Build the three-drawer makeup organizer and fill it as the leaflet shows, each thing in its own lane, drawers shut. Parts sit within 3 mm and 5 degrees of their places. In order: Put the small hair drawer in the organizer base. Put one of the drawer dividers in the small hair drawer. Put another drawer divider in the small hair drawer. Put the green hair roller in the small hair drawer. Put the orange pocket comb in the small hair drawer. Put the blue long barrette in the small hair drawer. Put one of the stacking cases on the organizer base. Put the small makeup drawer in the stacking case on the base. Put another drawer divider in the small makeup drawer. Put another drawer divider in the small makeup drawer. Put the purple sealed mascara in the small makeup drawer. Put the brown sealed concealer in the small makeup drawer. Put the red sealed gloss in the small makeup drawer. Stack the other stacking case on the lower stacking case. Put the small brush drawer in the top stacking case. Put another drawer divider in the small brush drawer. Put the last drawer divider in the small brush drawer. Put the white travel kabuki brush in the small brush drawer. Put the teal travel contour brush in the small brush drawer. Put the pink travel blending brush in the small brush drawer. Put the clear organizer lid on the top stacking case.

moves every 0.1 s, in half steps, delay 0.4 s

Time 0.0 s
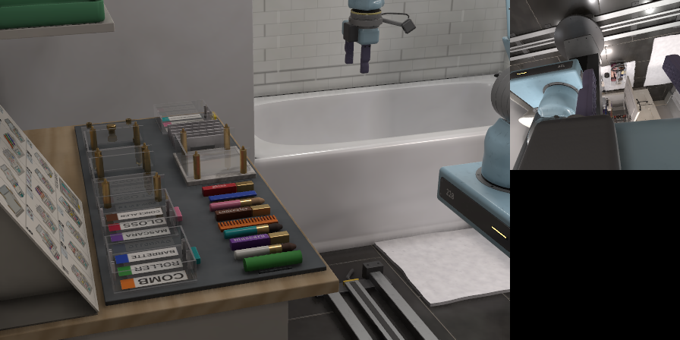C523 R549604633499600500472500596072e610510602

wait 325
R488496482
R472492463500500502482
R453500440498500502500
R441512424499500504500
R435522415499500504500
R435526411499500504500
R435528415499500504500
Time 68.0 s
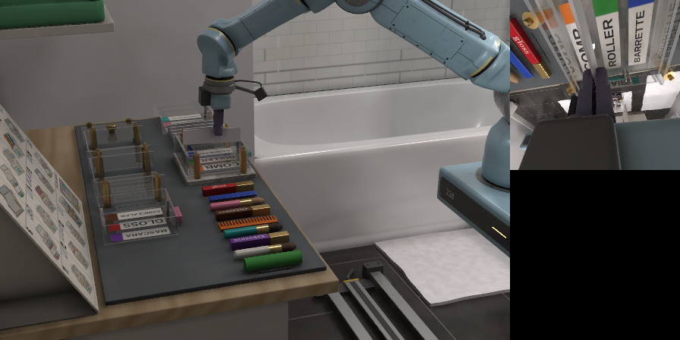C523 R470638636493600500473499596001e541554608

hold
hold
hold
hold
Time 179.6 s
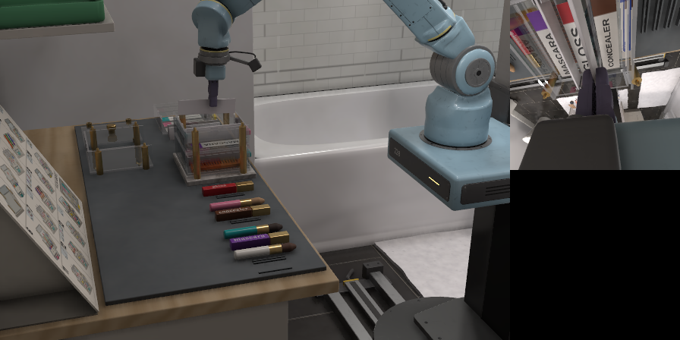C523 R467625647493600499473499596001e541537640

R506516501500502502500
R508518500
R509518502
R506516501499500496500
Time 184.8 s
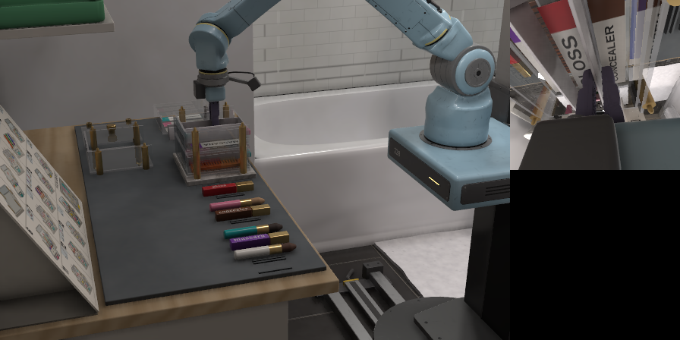C523 R467637647499600501474499597008e536543638

hold
R500498500
R502480498
R501460494
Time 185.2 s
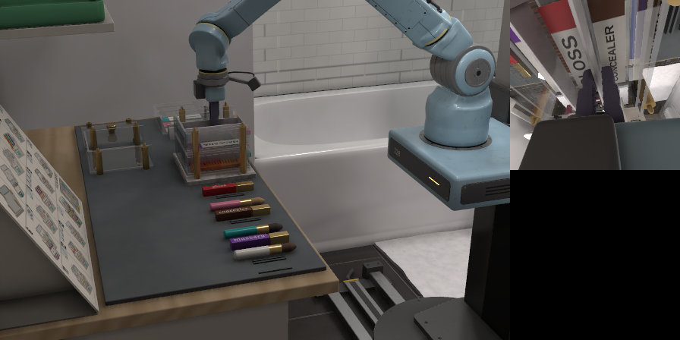C523 R467637647499600501474499597008e536543638

R502450481
R505454466500500500515
R509466437
R512480412
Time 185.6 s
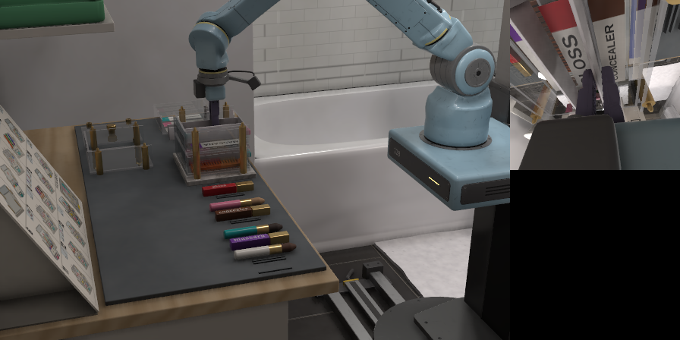C523 R467636646499600501474499597008e536543638

R514496399
R513504397
R513510397e511516445
R514514399e511518445
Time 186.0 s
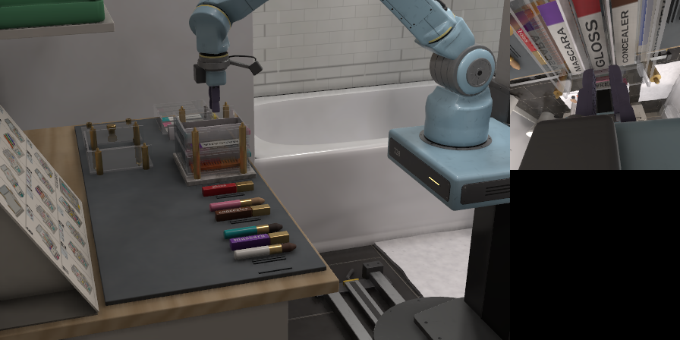C523 R469626639499600501474499597021e541539635

R513516397e509522447
R514518399e508524449
R514520399e506528450
R514522399e506532448
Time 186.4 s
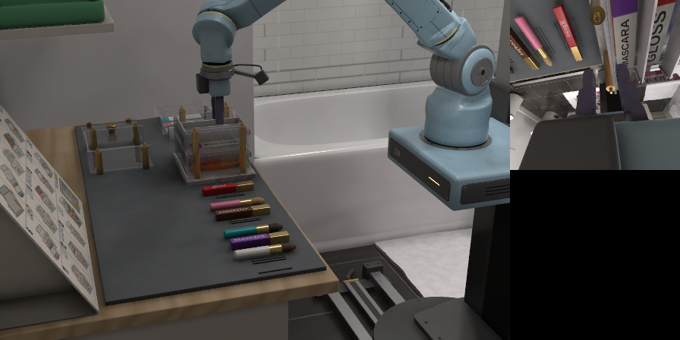C523 R471626617499600501474499597023e545540624

R512524401500498500500
R512526400
R512528401
R513530403
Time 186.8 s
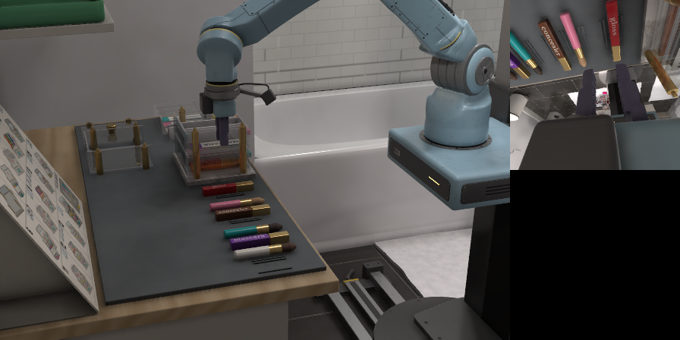C523 R475630594498600501474499597023e546546613

R515532403
R515534403
R512538410
R510540420
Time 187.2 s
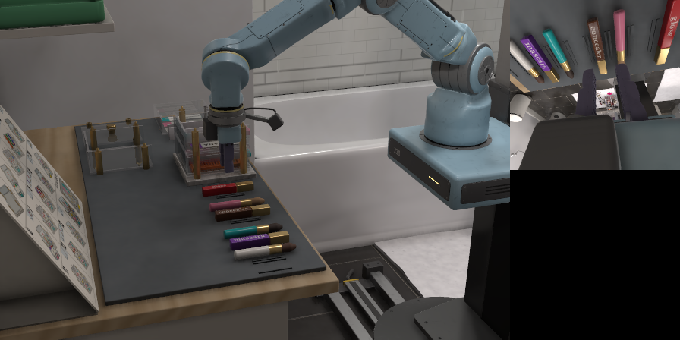C523 R477635572498600501473498596023e547555602

R507536443
R503528465
R499514486
hold
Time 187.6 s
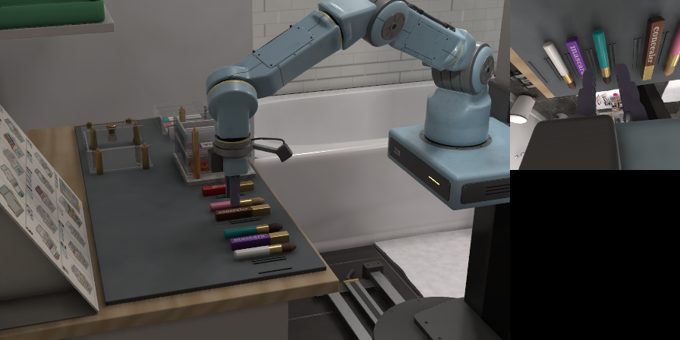C523 R480643551498600501473498596023e547568592

hold
R500500502
hold
R500500500
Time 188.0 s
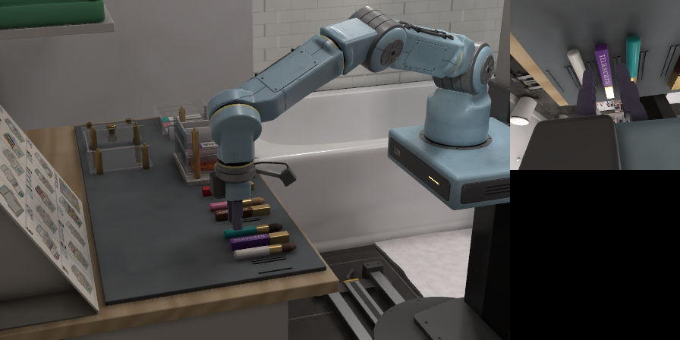C523 R481649542498600501473498596023e546577588

hold
hold
hold
hold
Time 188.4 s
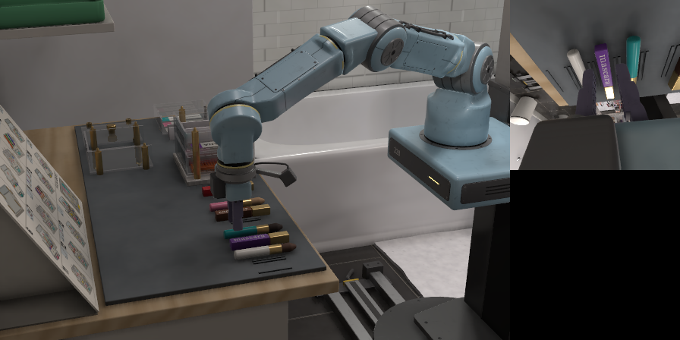C523 R481649543498600501473499596023e546577588

hold
hold
hold
R500512498
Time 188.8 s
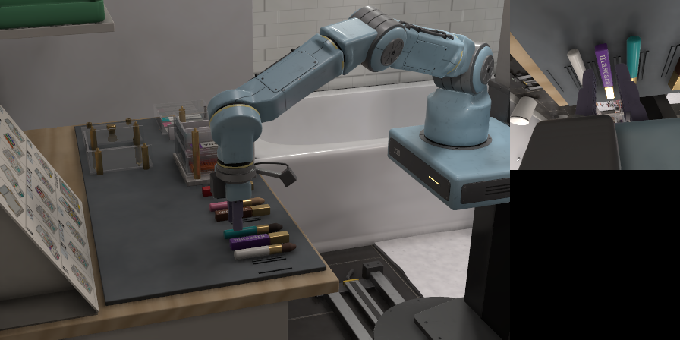C523 R481649543498600501473499596023e546577588

R502526498498500498500
R500536500
R500534502
R500528502
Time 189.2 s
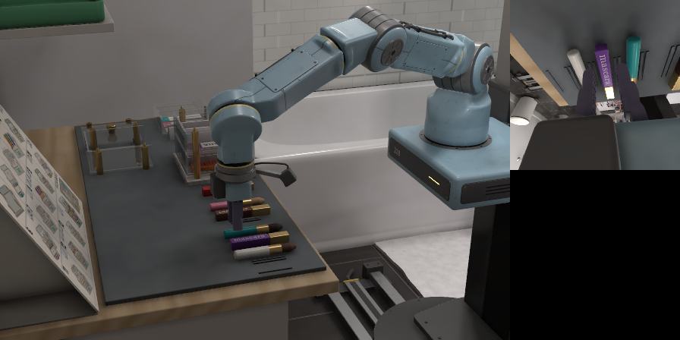C523 R481649543498600501473499596023e546577588

R500518502
hold
R500502500
R500500500500500500489
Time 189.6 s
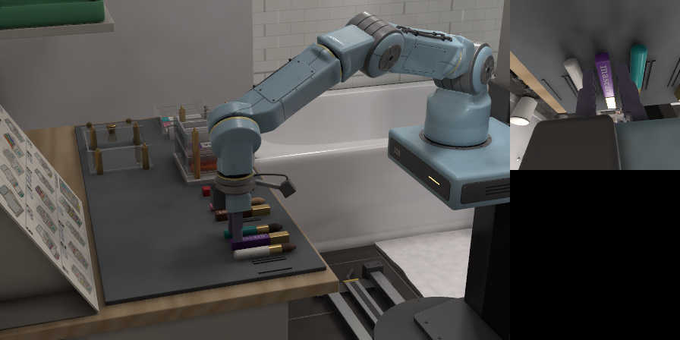C523 R481655543499600500473500596023e545580588

hold
hold
hold
hold
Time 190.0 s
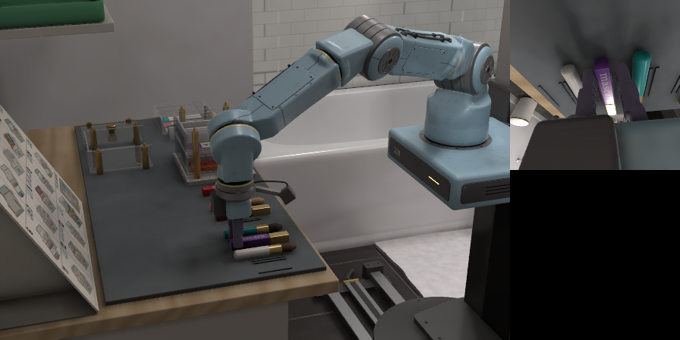C523 R481658543499600500473500596023e544581588

R500500500500500500495
hold
hold
hold
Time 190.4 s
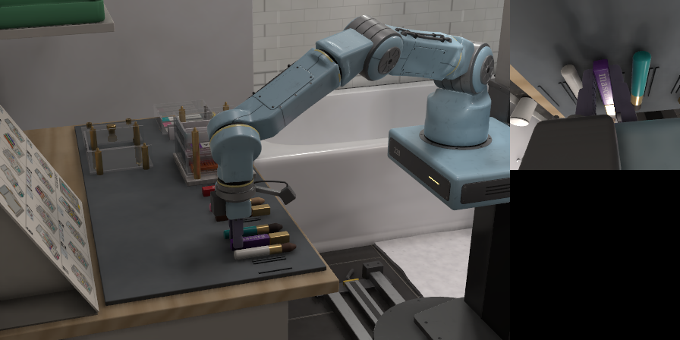C523 R481658543499600500473500596016e544581588

hold
hold
hold
hold
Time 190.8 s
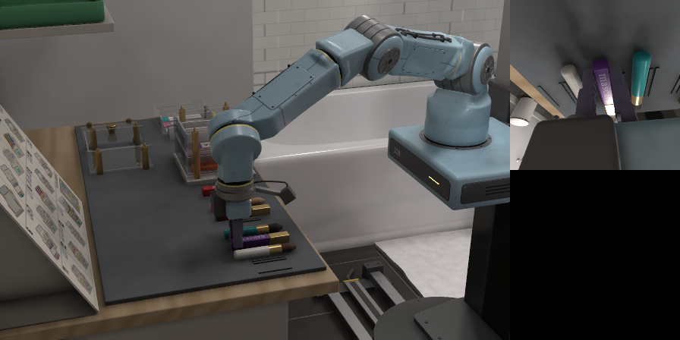C523 R481658543499600500473500596016e544581588

hold
hold
hold
R499478504
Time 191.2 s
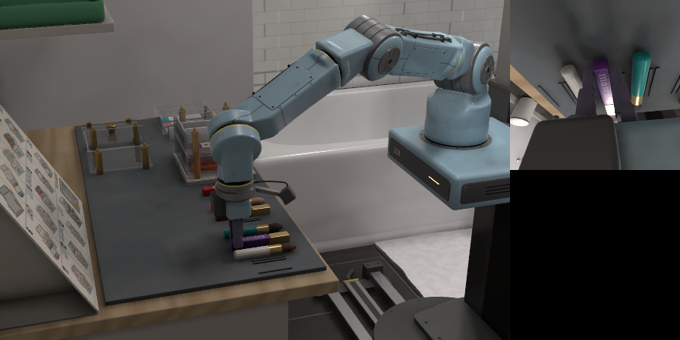C523 R481658543499600500473500596016e544581588

R496454511500500502500
R491436537499500504500
R486434560499498506500
R480430580498498509500e518416537
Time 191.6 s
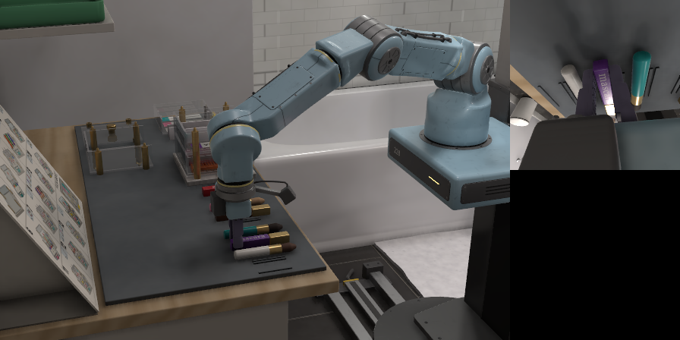C523 R481658543499600500473500596016e544581588

R477436586498500511500
R476444591498500511500
R474446593498500511500
R477448595499500513500
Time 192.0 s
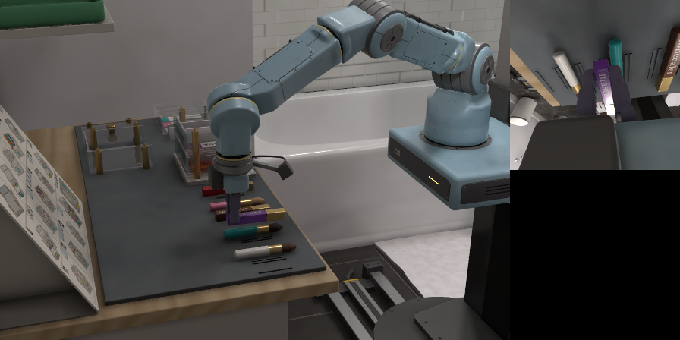C523 R479646550496600499472500596016e546569592

R477450595499500513500
R475454597496498511500
R472456600496500511500
R472458602496500511500
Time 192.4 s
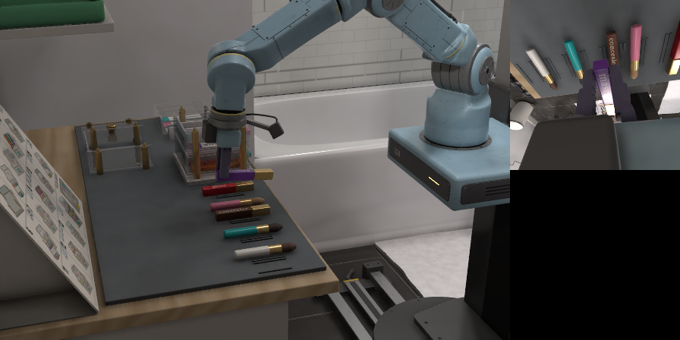C523 R474633570488599497472500596016e549553602

R474462601499500513500
R474468603499500513500
R474476599496500511500
R476492593496500511500
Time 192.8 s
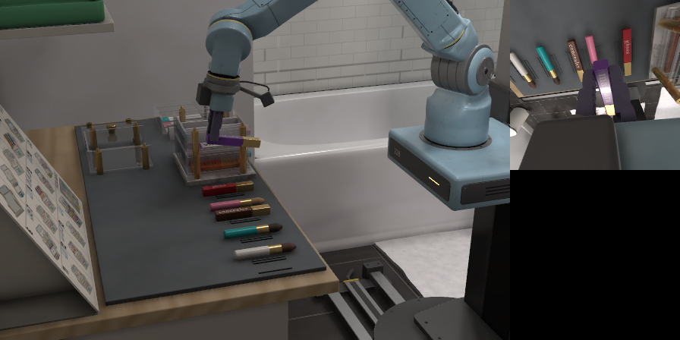C523 R469623592479598494472499596016e551541615

R480510580498500511500
R487526548
R494534520e484510503
R498524502500500500500e491508496
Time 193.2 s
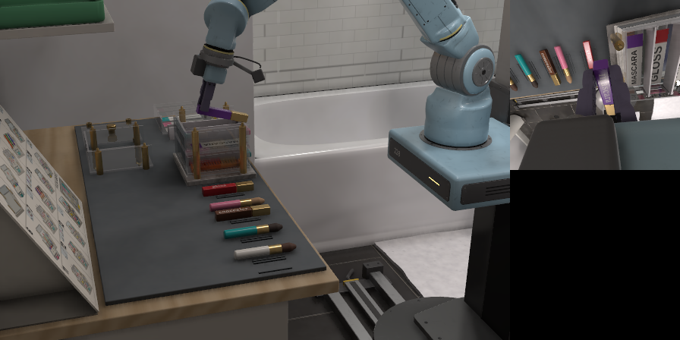C523 R463616614470595492472499596016e551533628

Re498502498
hold
R502500500
hold
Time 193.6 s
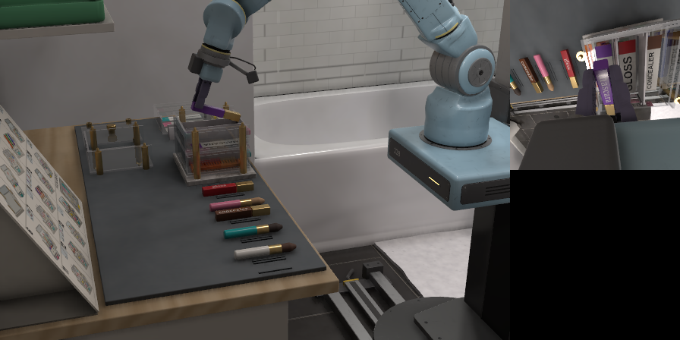C523 R460620625466594491472499596016e548533634

hold
hold
hold
hold
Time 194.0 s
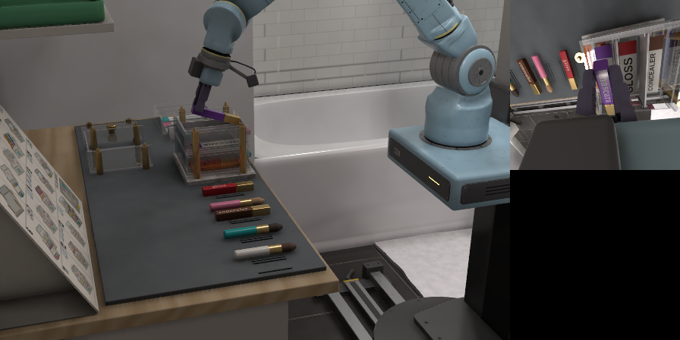C523 R460621626466594491472499596016e547534634

hold
hold
hold
hold
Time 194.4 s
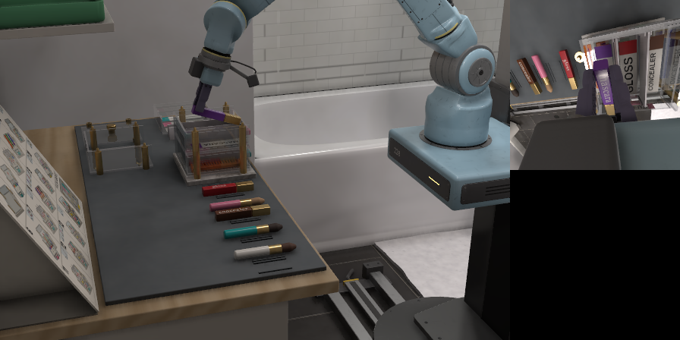C523 R460621626466594491472499596016e548533634

hold
hold
hold
hold
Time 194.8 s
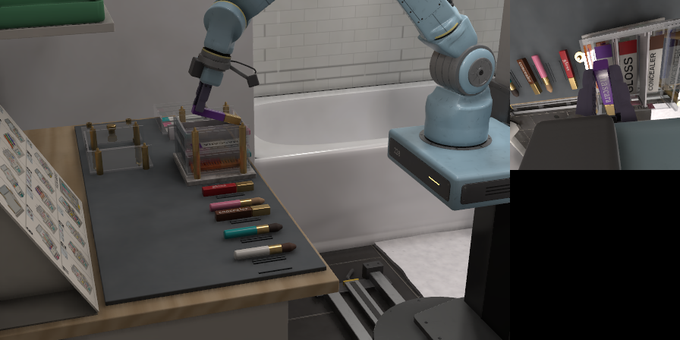C523 R460621626466594491472499596016e548533634

hold
hold
hold
hold
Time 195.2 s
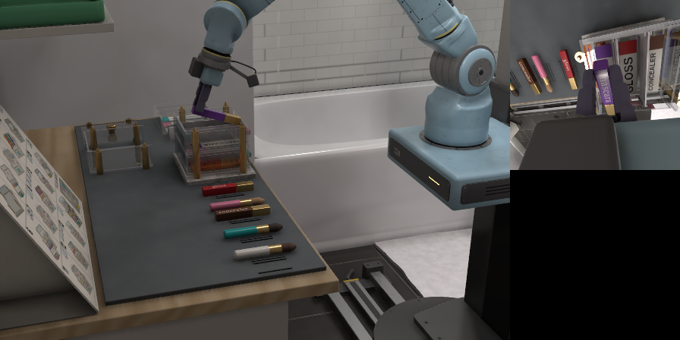C523 R460621626466594491472499596016e548533634

hold
R498516500
R498534500500498498500
R500544500
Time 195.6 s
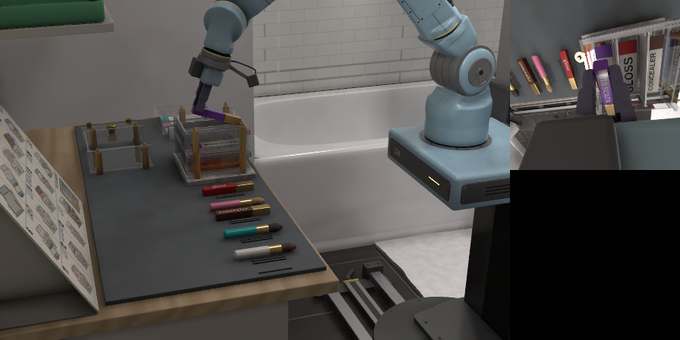C523 R460621626466594491472499596016e548533634

R500542500
R502530498
R500518500
R500506502
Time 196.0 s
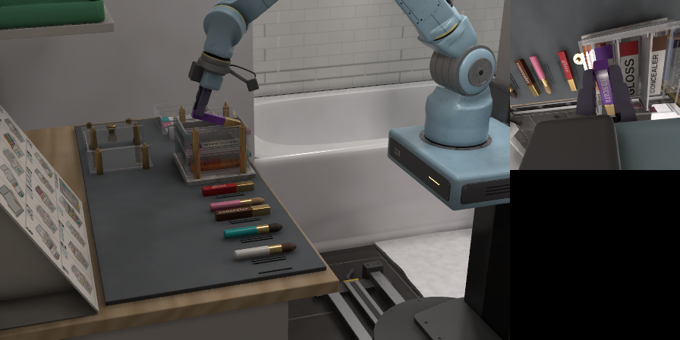C523 R460625625467594491471499596016e546535634

R500502500500500500510
R500502500500500500504
hold
hold
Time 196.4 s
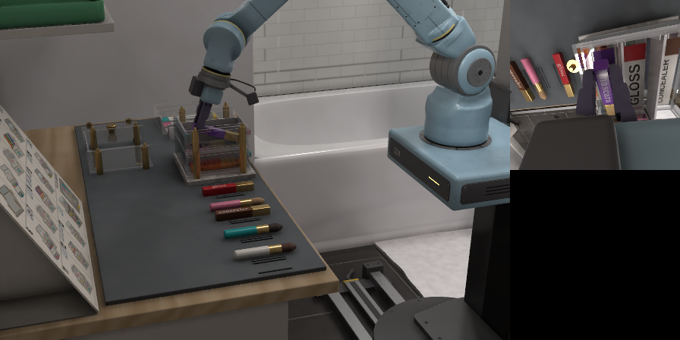C523 R460631625467594491471499596016e543537634

hold
hold
hold
hold
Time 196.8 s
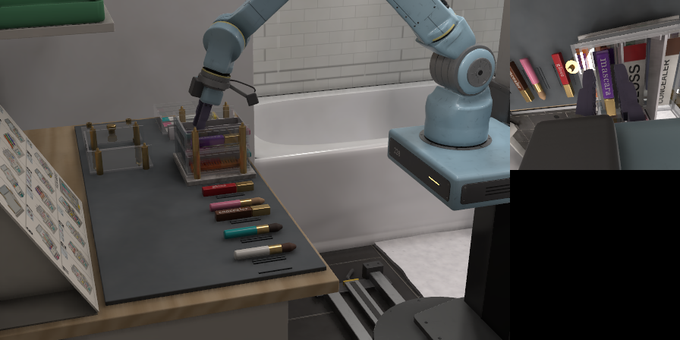C523 R460632625467594491471499596020e543538634

hold
hold
hold
hold
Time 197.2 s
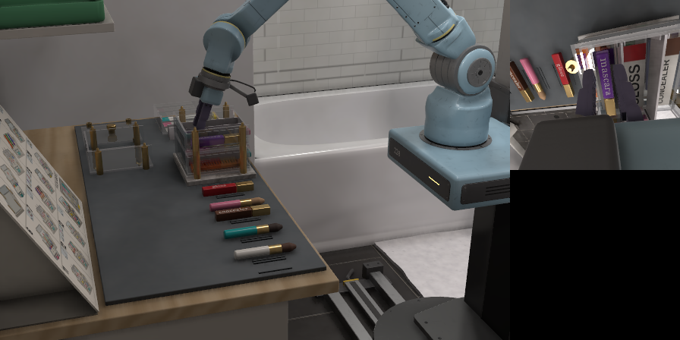C523 R460632625467594491471499596020e543538634

hold
hold
hold
hold
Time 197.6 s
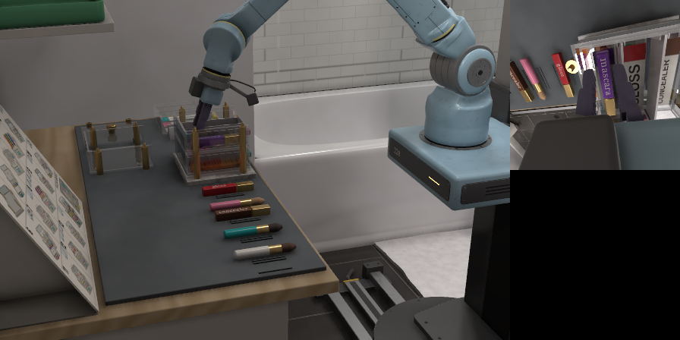C523 R460632625467594491471499596020e543538634

hold
hold
hold
hold
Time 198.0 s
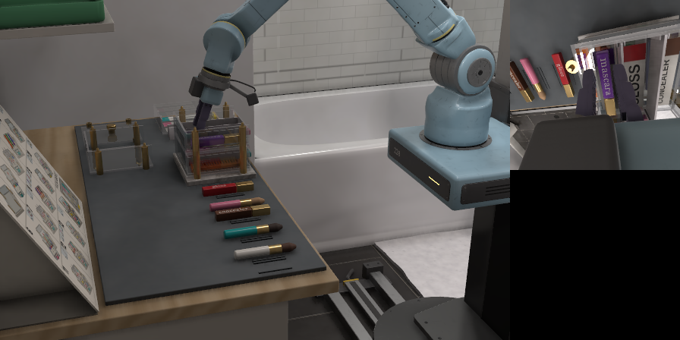C523 R460632625467594491471499596020e543538634

hold
hold
hold
hold
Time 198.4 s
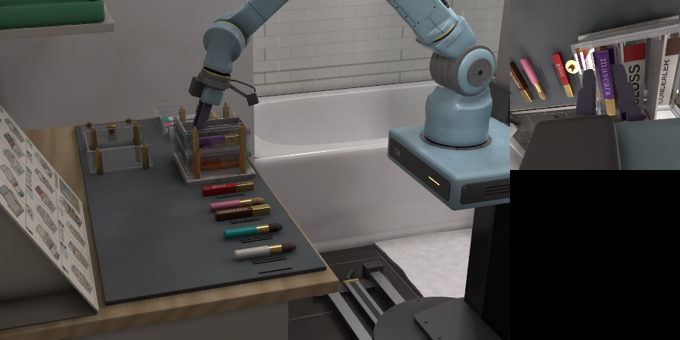C523 R460632625467594491471499596020e543538634

hold
hold
hold
hold
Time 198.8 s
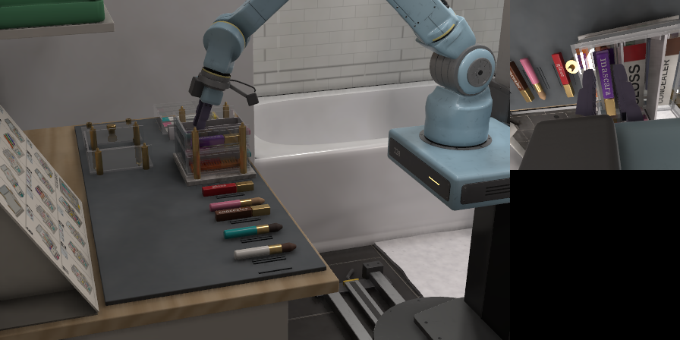C523 R460632625467594491471499596020e543538634

hold
hold
hold
hold
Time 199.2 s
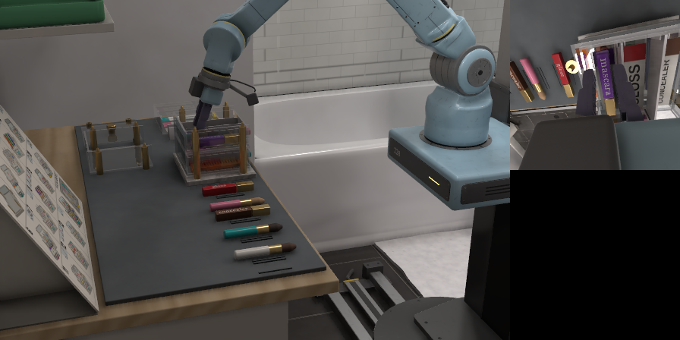C523 R460632625467594491471499596020e543538634

hold
hold
R500480500
R501460496
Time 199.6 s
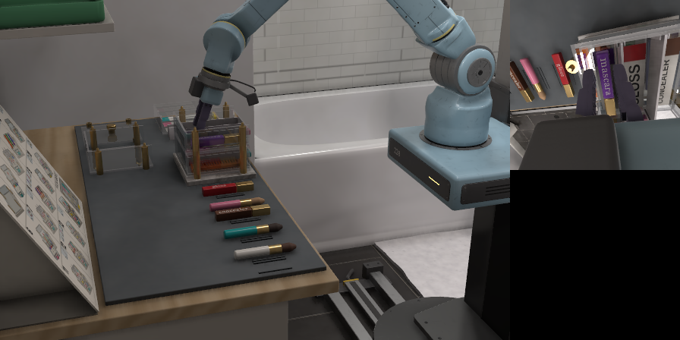C523 R460632625467594491471499596020e543538634

R505452485502502498500
R508464468502502491503
R514484440505500485500
R519508416506500478500
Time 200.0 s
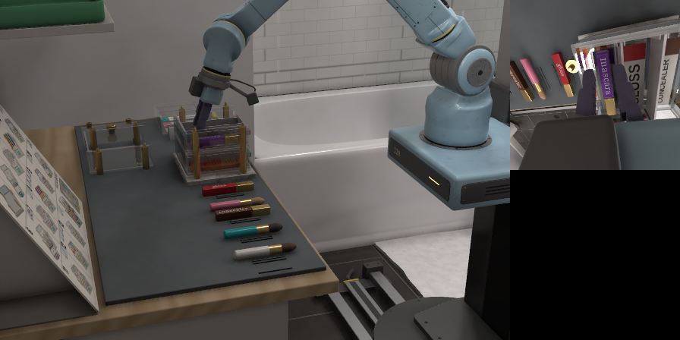C523 R460630625467594491471499596020e543537634

R523526403507500476500
R523536403507502476500e488550431
R524542407506502478500
R524546407505500476500
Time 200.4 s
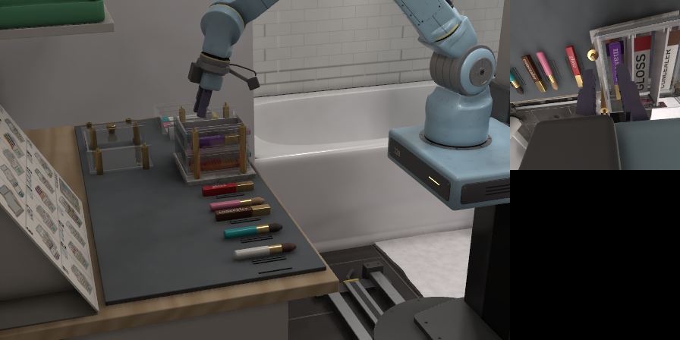C523 R462623618473596493472499596023e547536629

R523550412505500476500
R521552412506500478500
R520554420506500480500
R518556431505500483500
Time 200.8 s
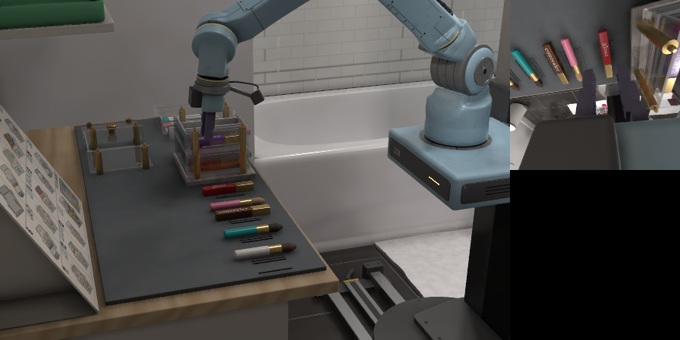C523 R467629598489599498473499596023e544546615

R513548452501502487500
R506538472501500494500
R502520489500500498500
hold
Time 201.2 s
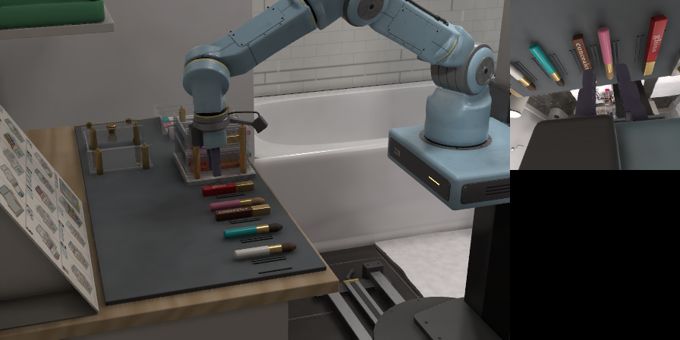C523 R471641578506600503472499596023e539562605

R500500502500500500500
hold
R500500500
hold
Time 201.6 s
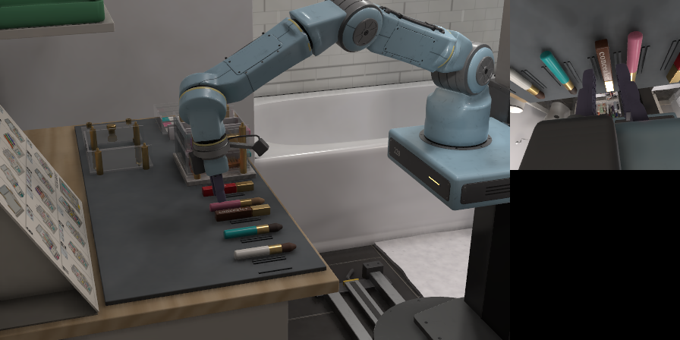C523 R473649571512599504473499596023e536571601

hold
hold
hold
hold
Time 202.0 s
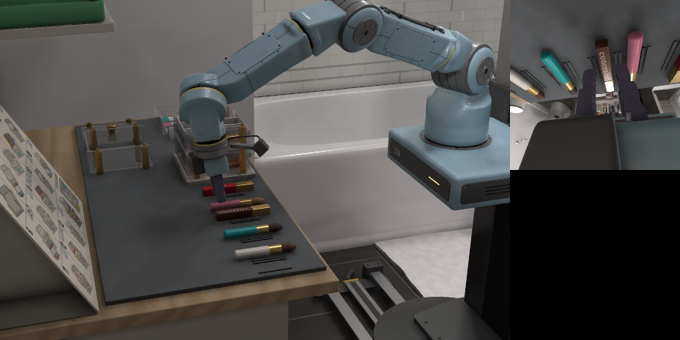C523 R473649571512599504473499596023e536571601

hold
hold
hold
hold
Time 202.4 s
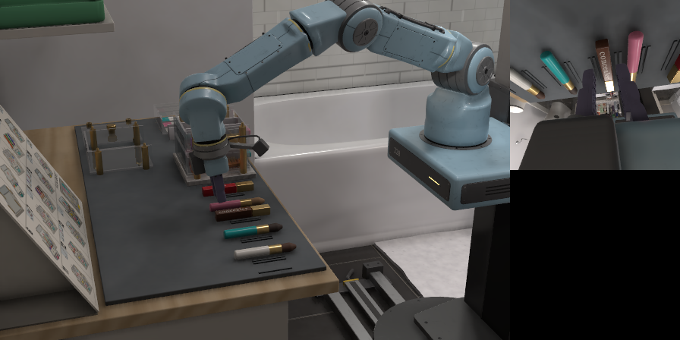C523 R473649571512599504473499596023e536571601

R500512500
R500526500
R500536500
R500534502
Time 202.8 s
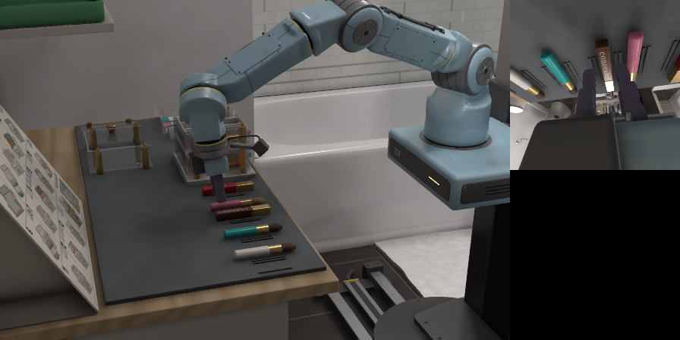C523 R473649571512599504473499596023e536571601

R500526502
R498518502
R498508502
hold
